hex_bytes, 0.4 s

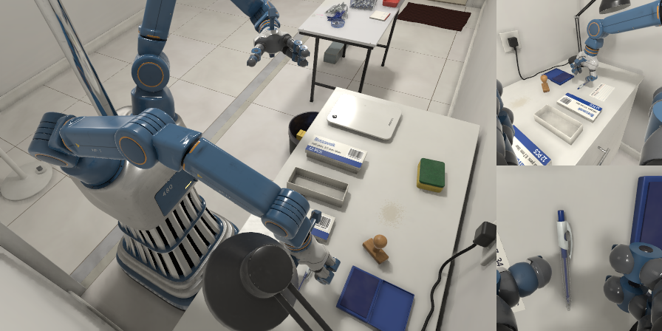R 88 721 307, 26 96 -4, 79 -24 -57, 41, tips 0 -33 108, 15 31 109, -15 31 109. L 44 478 781, 13 7 -99, -99 -7 -14, 115, tips 0 72 116, 15 -71 117, -15 -71 117. Camera 1584, -6 76 65, 100 7 0

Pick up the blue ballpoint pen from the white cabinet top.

8638438818356CD729A2B800800800800800800800800800800800800800800800000800800800800800800800800800
